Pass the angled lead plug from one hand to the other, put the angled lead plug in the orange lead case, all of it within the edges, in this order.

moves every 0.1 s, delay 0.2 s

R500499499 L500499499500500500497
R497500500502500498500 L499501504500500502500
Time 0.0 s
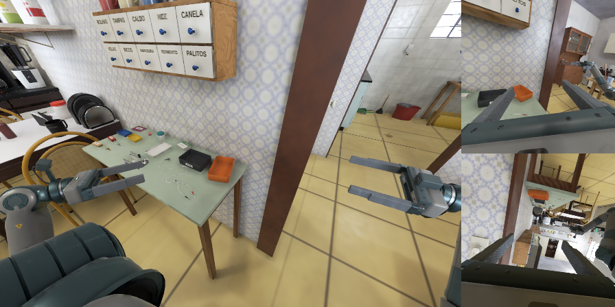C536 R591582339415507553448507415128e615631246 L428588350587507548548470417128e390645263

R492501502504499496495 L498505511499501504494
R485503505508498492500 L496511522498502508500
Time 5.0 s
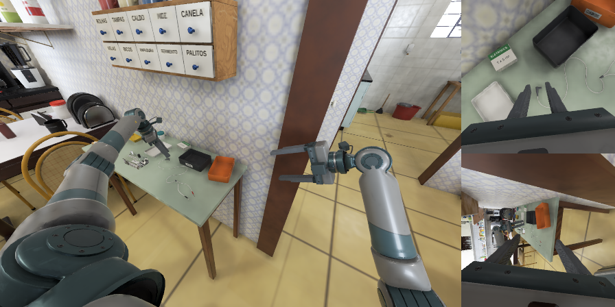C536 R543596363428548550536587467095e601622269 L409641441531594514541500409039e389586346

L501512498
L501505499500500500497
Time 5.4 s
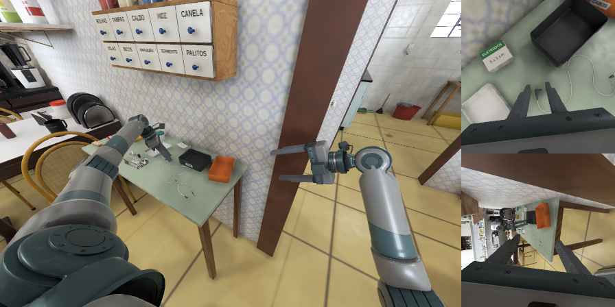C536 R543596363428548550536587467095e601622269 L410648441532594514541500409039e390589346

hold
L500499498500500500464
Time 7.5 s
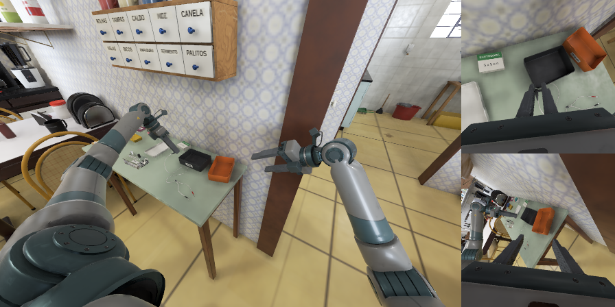C536 R527600372437557552570571506073e597616277 L430629431544589508569472434018e387588344

R481504509513491485500 L538494481484482492500
R481504509513491485497 L537494481484482492500
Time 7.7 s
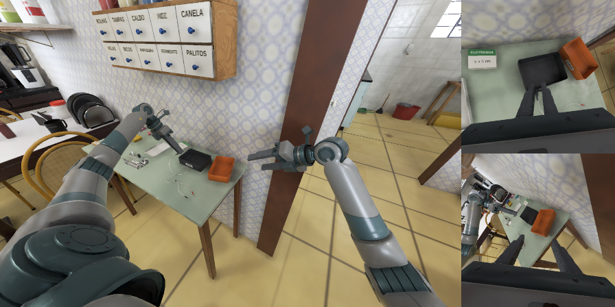C536 R524601374439559553575565515070e596614279 L436628428547588505574463444018e388590343

R481504510513491485500 L537493482483482493500
R481504510512491485497 L537493482482483493500
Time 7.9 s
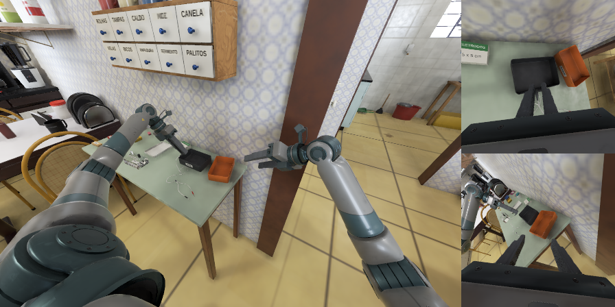C536 R522602375441560554578559521070e595613280 L440627426550586503577457452018e389592343

R481503509512491485500 L537493482481483494500
R481503509512491485497 L537494482481484494500
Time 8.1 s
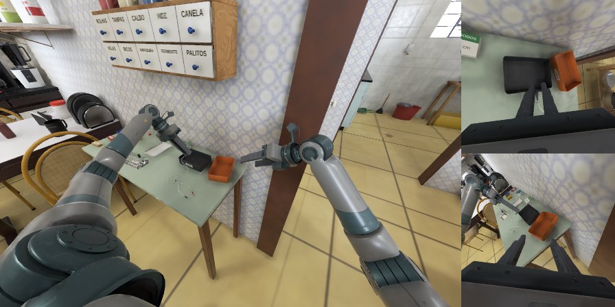C536 R518603377443561556582548531064e594611282 L448626423554584500580449468018e391594344

R482503509512490485500 L536494482481484495500
R483503509512490485497 L535494482480484495500
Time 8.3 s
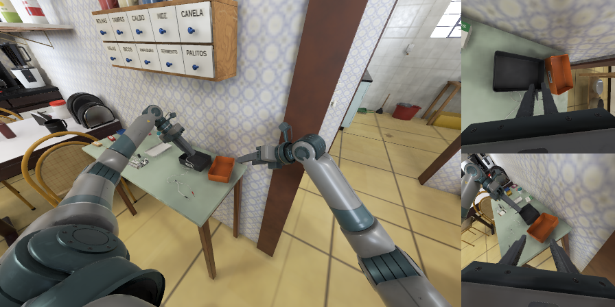C536 R515603379446562556584539538061e592609284 L453626420557582496580444481018e392596344

R482503509512490485500 L535493482480485496500e518512506
R482503509512491485497 L535494482479485497500e520513507
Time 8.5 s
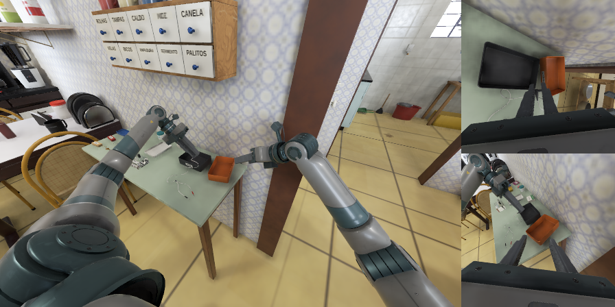C536 R513604380448563557585532543061e592608285 L458625418559581494580441491018e393596345

R482503509512491485500 L535494482479486497500
R483503509512491484500 L534494482479486498500
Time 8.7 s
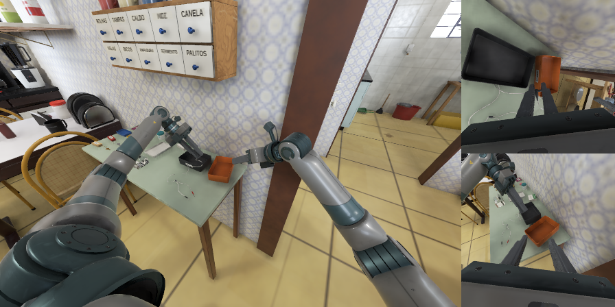C536 R510605382450563559584521549058e591606287 L463624415561578490579439505018e395598345

R483503509512490484500 L534493482479487498500
R482502508512490484495 L534493482478487499500e511499507
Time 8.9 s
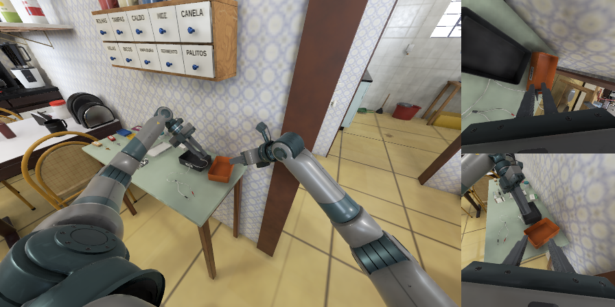C536 R506605384453564561583508556055e589603289 L470623412564576485577440522018e400601347

R482502509512490485500 L533494482478487500500
R483502509511490485497 L533494483478487500500
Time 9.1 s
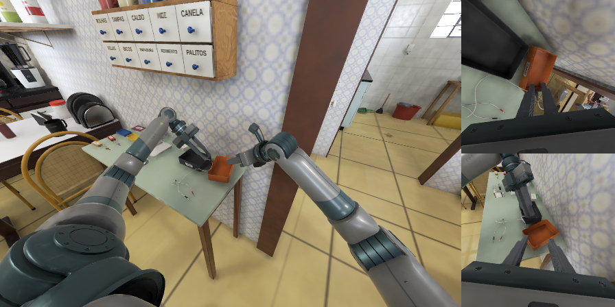C536 R503606386455564562579497561050e587601291 L475622409566573481574442534018e402601347

R483503508511490485500 L532493483478488500500
R484502507510491486500 L531494484479489500500
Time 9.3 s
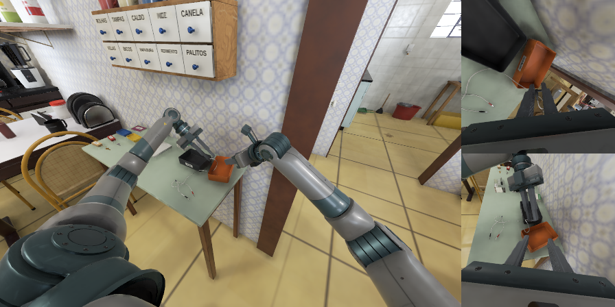C536 R500607388457564564575486564047e586599292 L481622407567571477571448546018e403601348

R488501506509493488500 L526494486482491500500
R490501505507494491500 L520495489486493500500
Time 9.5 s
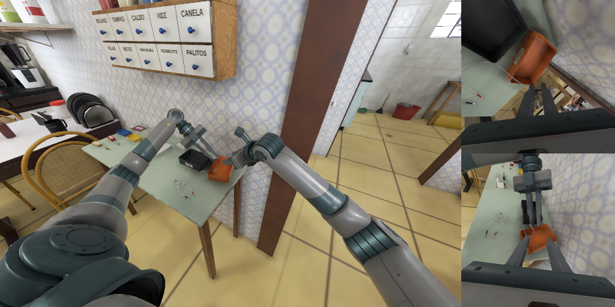C536 R498607389459564565570476567047e584597294 L486621404568568473568454557018e405602349

L513496492491495500500
hold
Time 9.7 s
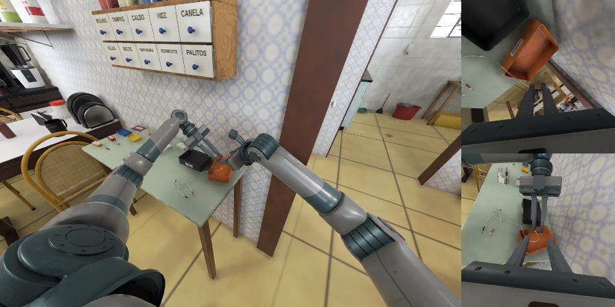C536 R496608390460563566566470568047e583596294 L489620402569566471566459563018e406602349

hold
hold
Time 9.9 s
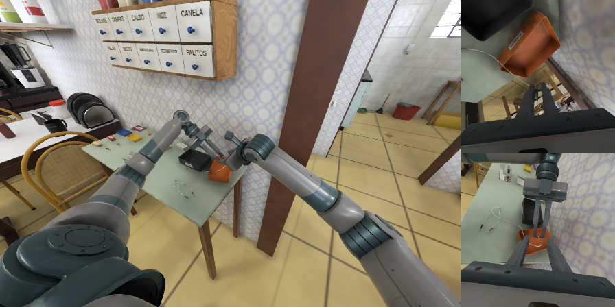C536 R494608391461563567563465569047e582595295 L492620401570564469563464569018e408603350

hold
R496504504
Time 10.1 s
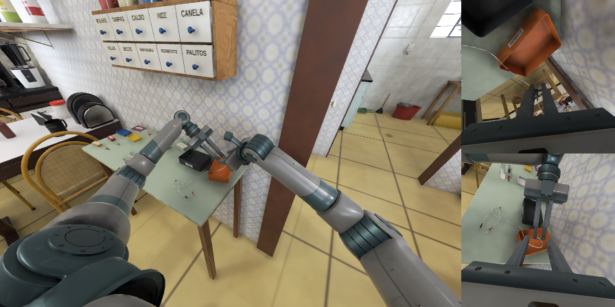C536 R494608391461563567563465570047e582595295 L492620401571563468563465569018e408603350

R492509510
R489514513
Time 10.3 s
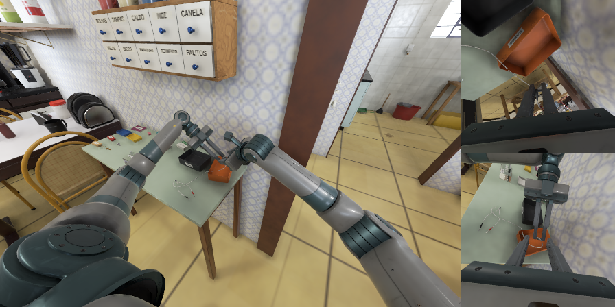C536 R494608391461563567563465569047e582595295 L492620401571563468563465569018e408603350

R489514514
R491512512
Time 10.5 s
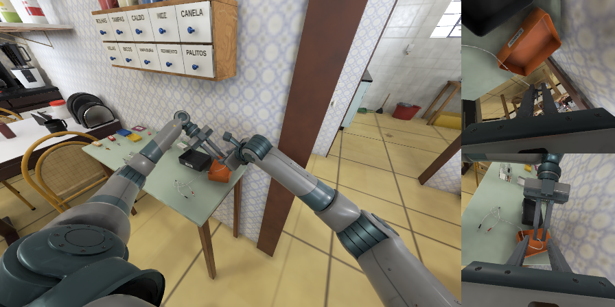C536 R493610393461563567563465570047e581595296 L492620401571563469563465569018e408603350

R493510510
R496506506
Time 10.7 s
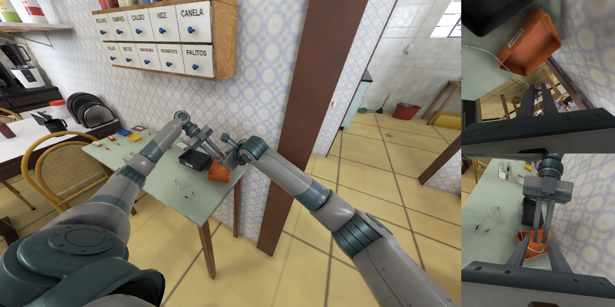C536 R491613396461563567563465570047e577596296 L492620401571563469563465569018e408603350

hold
hold
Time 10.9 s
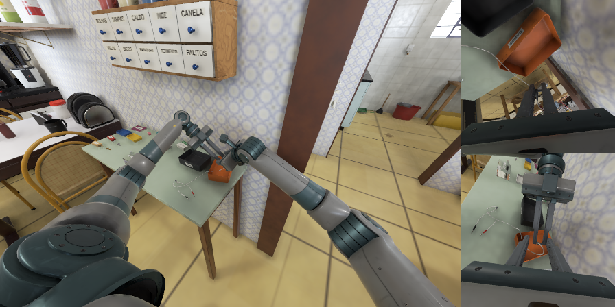C536 R490614398461563567563465570047e577596296 L492620401571563469563465569018e408603350

R500499499500500500460
R500499499500500500460
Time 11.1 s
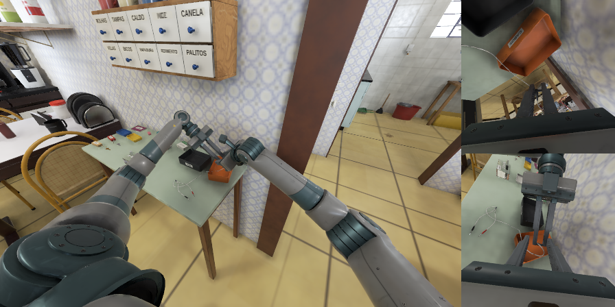C536 R490615398461563567563465570047e576596297 L492620401571563469563465569018e408603350

R500499499500500500465
hold
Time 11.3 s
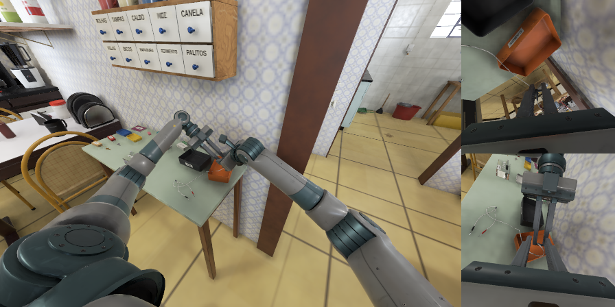C536 R490615398461563567563465570020e576596297 L492620401571563469563465569018e408603350

hold
hold
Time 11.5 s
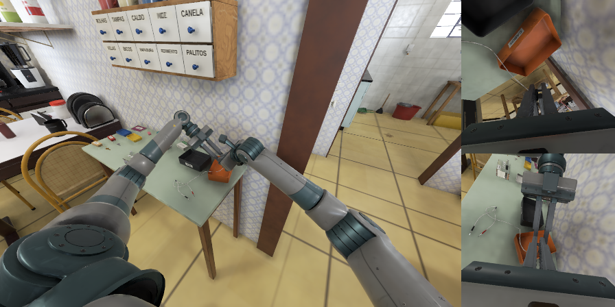C536 R490615398461563567563465570007e575596297 L492620401570564468563465569018e408603350

L501499499500500500519
hold
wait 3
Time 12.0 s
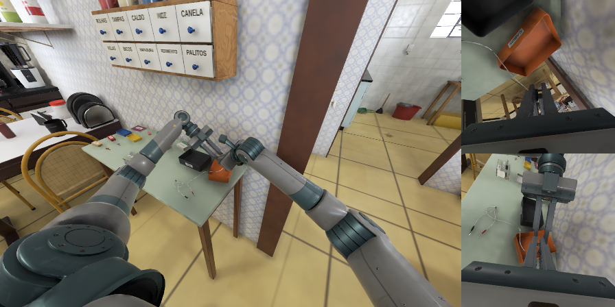C536 R490615398461563567563465569007e575596297 L492620401570563468563465569018e408603350

hold
L499498499
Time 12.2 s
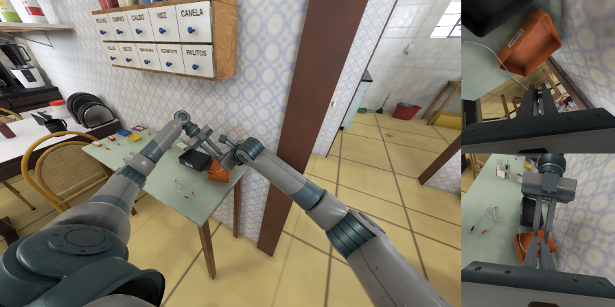C536 R490615398461563567563465569007e575596297 L492620401570563468563465569020e408603350

L493493501
L486487503501500501500
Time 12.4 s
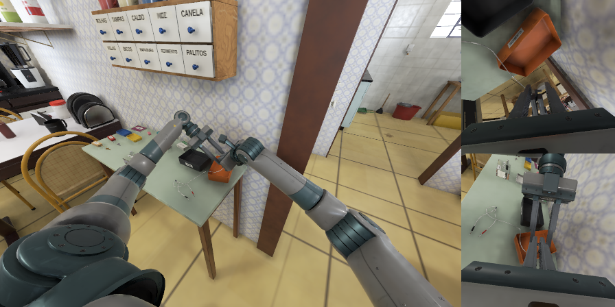C536 R489615398461563567563465570007e575596297 L492620401571563468563465569037e408603350

L475481502502499502500
L466479498504498505500
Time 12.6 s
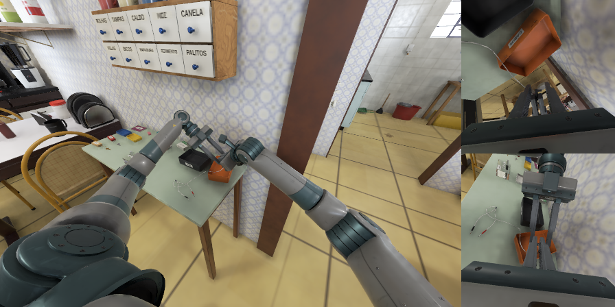C536 R490615398461563567563465570007e575596297 L491619402570564468563465569037e407602350

R501501501500499497500 L458483489507496508500
R502503503500497493500 L454489480510495512503e452482477
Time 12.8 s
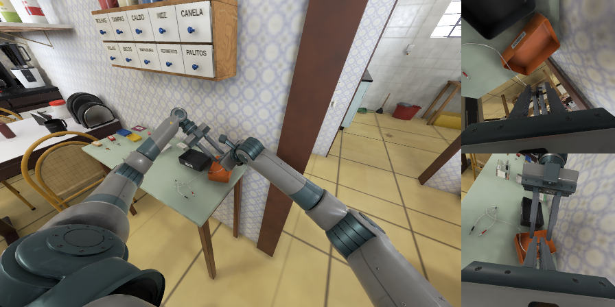C536 R490615398461563567563465570007e575596297 L488616402570565469563465569037e406601350

R503507507500495488500 L453495471511494514500e445480470
R503510510499493485500 L454498468512494515500
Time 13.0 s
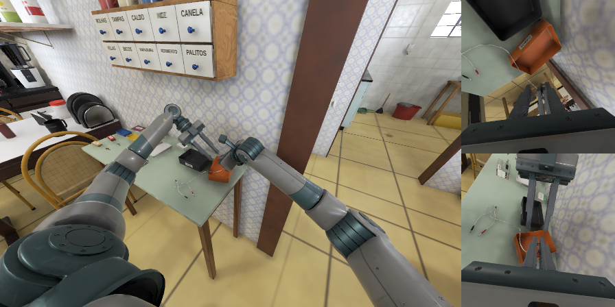C536 R490616399462564567561463570007e575595297 L479614400567570475563465569039e396597346

R504513512499492482500 L457499468512494515500
R504514514499492481500 L460499469511495514500
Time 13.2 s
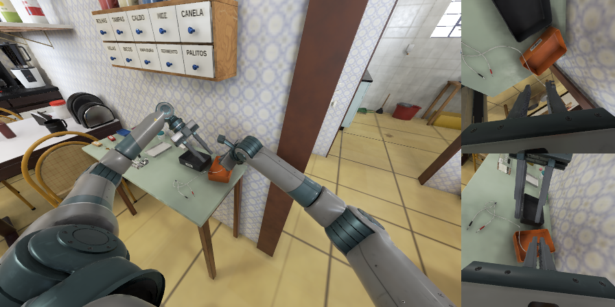C536 R490617400464566566557460572007e575594298 L473613397563576481563465569040e392595344

R505515513499492481500 L467499474509496512500e460470470
R505516512499493482500 L474499479507497510500e472475478
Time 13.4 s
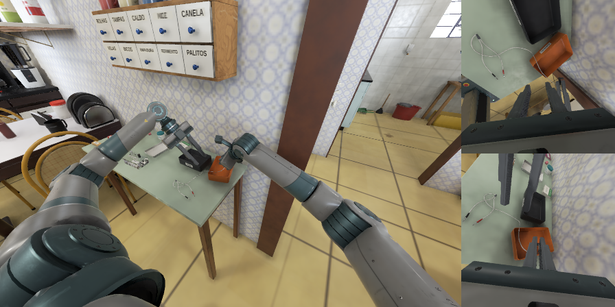C536 R491620403469571563548455575007e571588301 L465613391555583491563465569040e377587335

R504519509499494486500 L485499486
R503520505
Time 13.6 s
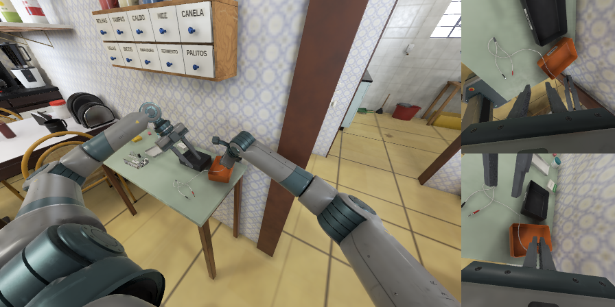C536 R492622405473575561539451578007e567585302 L460614387550586496564466569040e372583331

R502516502
hold
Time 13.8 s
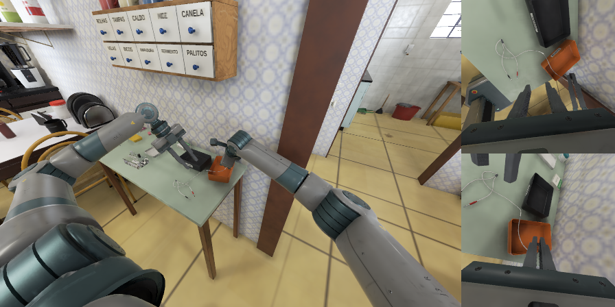C536 R492626407477577560534449579007e565583303 L458614386548587497564467569040e370581329

hold
hold
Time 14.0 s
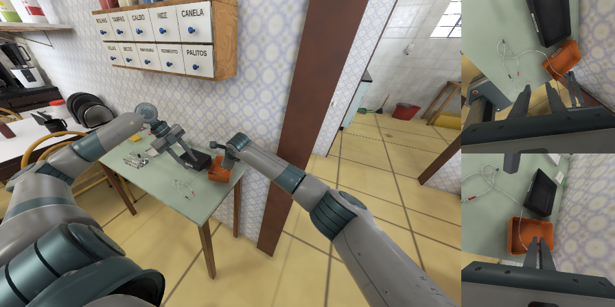C536 R492628407477577560533449579007e564584303 L458613386548588497564467569040e370581329

R500499498
hold
hold
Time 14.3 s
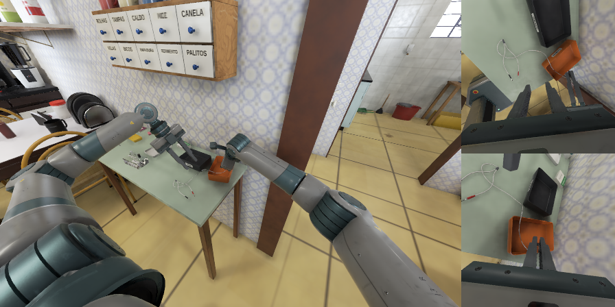C536 R492628407477577560533448579007e564585303 L458613386548588497565467569040e370581329

R500507499500499498500
R500516500501497497500
R499525500501496496500
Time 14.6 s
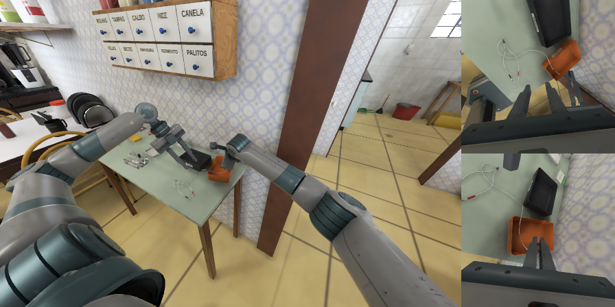C536 R492629407477577560533448579007e564585303 L458613386548588497565467569040e370581329

R499528500501496496500
R499526500501497497500
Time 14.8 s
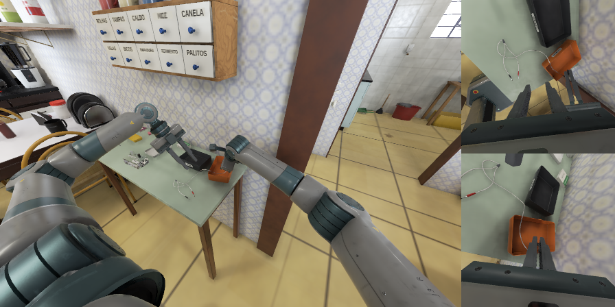C536 R492633407478577559530447580007e563586302 L458613386548588497565467569040e370581329

R499523500
R499520501
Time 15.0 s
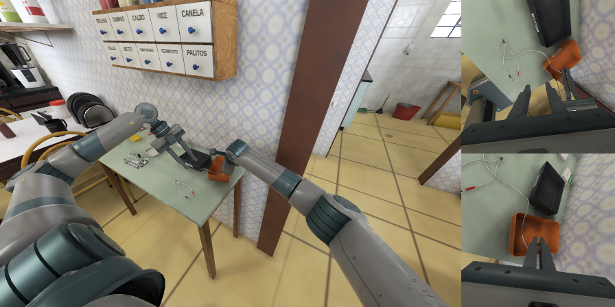C536 R492637408478578559527447580007e562588302 L458613386548588497565467569040e370581329

R499517501
R500512500
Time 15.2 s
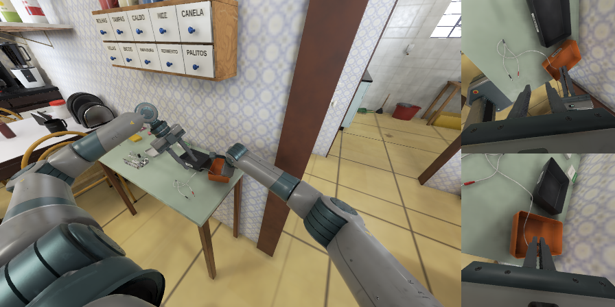C536 R492641408478578559526446580007e561590301 L458613386548588497565467569040e370581329

hold
hold
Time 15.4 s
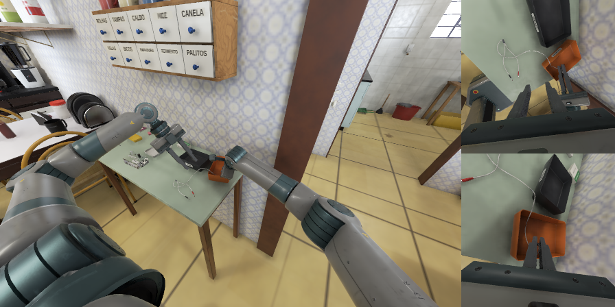C536 R492643408478578559526446580007e560590301 L458613386548588497565467569040e370581329

R501499498500500499500
hold
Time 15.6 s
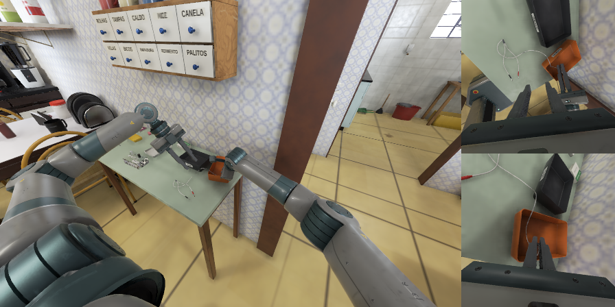C536 R492644408478577559526446580007e560591301 L458613386548588497565467569040e370581329

hold
hold
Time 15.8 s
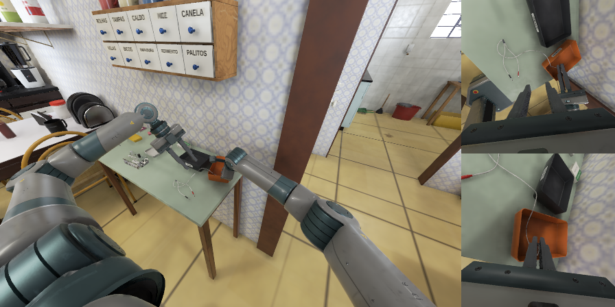C536 R492644408479578559526446580007e559591301 L458613386548588497565467569040e370581329

R500499499500500500512
hold
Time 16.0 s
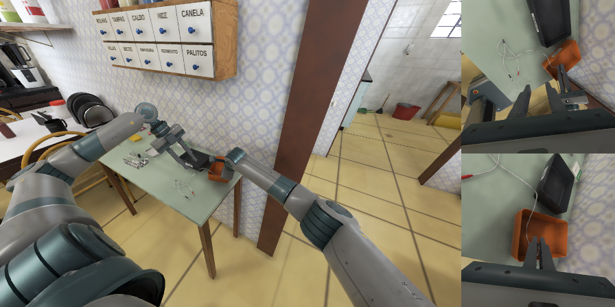C536 R492644408479578559526446580007e559591301 L458613386548588497565467569040e370581329

hold
hold
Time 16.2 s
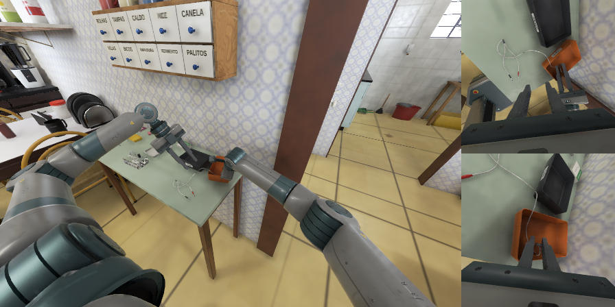C536 R492644408479578559526446580019e559591301 L458613386548588497565467569040e370581329

R501494496501500500505
R503486492
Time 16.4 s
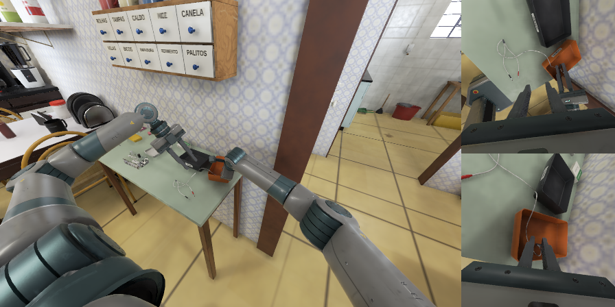C536 R492644408479578559526446580019e559591301 L458613386548588497565467569040e370581329

R505478488500500500506
R506472485
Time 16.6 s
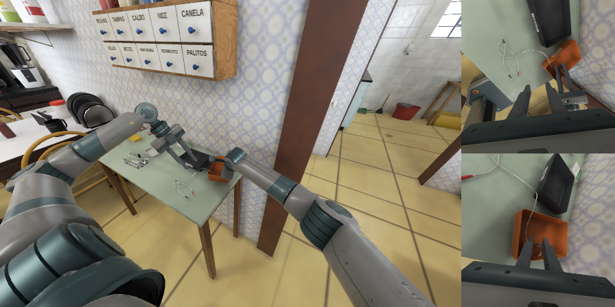C536 R492644408479578559526446580024e559591301 L458613386548588497565467569040e370581329

R506469481500500500506
R508467476e526489500
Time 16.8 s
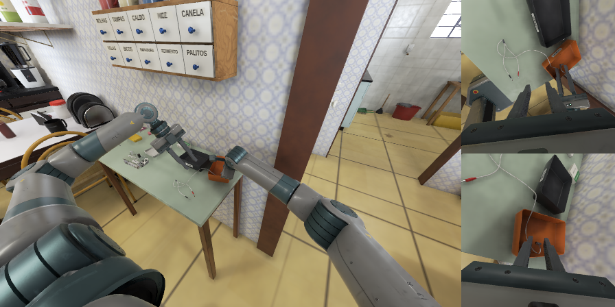C536 R492640406479577560526446580030e562591301 L458613386548588497565467569040e370581329

R510465468
R513464460
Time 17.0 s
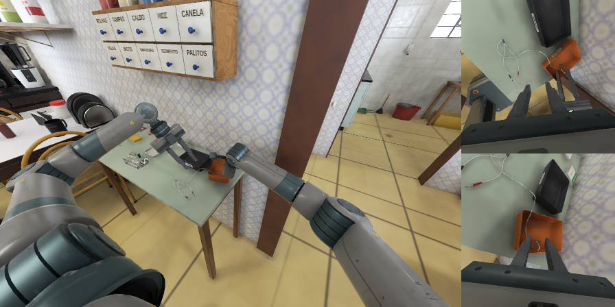C536 R493636404479577560526446580036e565589301 L458613386548588497565467569040e370581329

R514466454499500500504
R514467453
